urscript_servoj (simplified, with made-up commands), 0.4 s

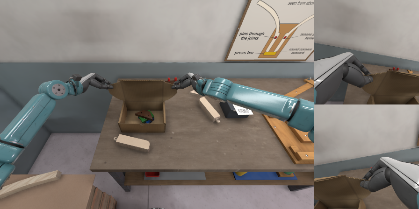R joints 73 39 -85 87 31 -23 113, 632 -80 968, 20 79 -58, 97 -25 0, 0, tips 15 38 124, 17 50 125, 7 44 67. L joints 39 37 -24 83 67 -42 42, 632 220 968, 21 -79 -57, -97 -26 0, 0, tips 15 -39 124, 17 -51 125, 6 -44 68. Torso joints 329. Base. Head 0 48. Camera 140 0 1383, 67 0 -74, 0 -100 0
right: servoj([1.2662, 0.6730, -1.4800, 1.5268, 0.5498, -0.4064, 1.9692])
right: rq_move(255)
right: set_thumb([0.015, 0.038, 0.124])
right: set_index([0.017, 0.050, 0.125])
right: set_middle([0.007, 0.044, 0.067])
left: servoj([0.6779, 0.6379, -0.4259, 1.4541, 1.1665, -0.7376, 0.7259])
left: rq_move(255)
left: set_thumb([0.015, -0.039, 0.124])
left: set_index([0.017, -0.051, 0.125])
left: set_middle([0.006, -0.044, 0.068])
set_torso([0.329])
set_base([0.000, 0.000, 0.0000])
set_head([0.0025, 0.8378])

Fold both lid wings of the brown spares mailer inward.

right: servoj([1.0806, 0.6302, -1.2856, 1.7158, 0.1755, -0.8253, 2.2706])
right: rq_move(254)
right: set_thumb([0.016, 0.050, 0.120])
right: set_index([0.019, 0.038, 0.120])
right: set_middle([0.007, 0.044, 0.064])
left: servoj([0.5279, 0.5737, -0.3432, 1.6954, 0.6170, -0.7915, 1.2434])
left: set_thumb([0.017, -0.051, 0.120])
left: set_index([0.019, -0.039, 0.120])
left: set_middle([0.007, -0.044, 0.064])
